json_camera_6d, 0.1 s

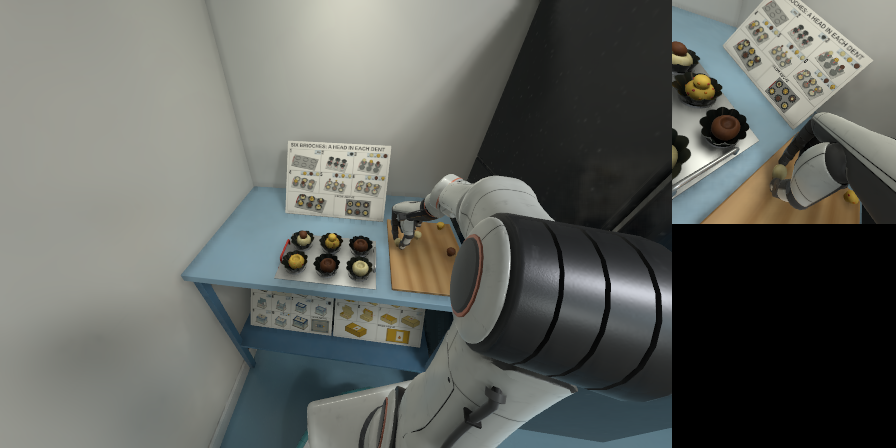R 222 56 789, -1 78 62, -23 -61 76, 11, tips 21 44 177, 22 89 179, 9 62 105, -14 57 93, -31 56 85. Base. Head -10 39. Camera 1441, 0 -78 -63
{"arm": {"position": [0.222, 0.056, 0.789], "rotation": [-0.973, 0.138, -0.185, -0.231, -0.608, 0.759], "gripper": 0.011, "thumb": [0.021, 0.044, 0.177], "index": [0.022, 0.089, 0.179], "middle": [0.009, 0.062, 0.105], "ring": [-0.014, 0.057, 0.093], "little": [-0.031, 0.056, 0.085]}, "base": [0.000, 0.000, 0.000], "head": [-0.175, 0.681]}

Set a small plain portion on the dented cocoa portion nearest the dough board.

{"arm": {"position": [0.222, 0.057, 0.789], "rotation": [-0.973, 0.138, -0.185, -0.231, -0.608, 0.760], "gripper": 0.000, "thumb": [0.022, 0.045, 0.176], "index": [0.023, 0.084, 0.177], "middle": [0.009, 0.062, 0.105], "ring": [-0.014, 0.058, 0.093], "little": [-0.030, 0.056, 0.084]}, "base": [0.000, 0.000, 0.000], "head": [-0.175, 0.681]}
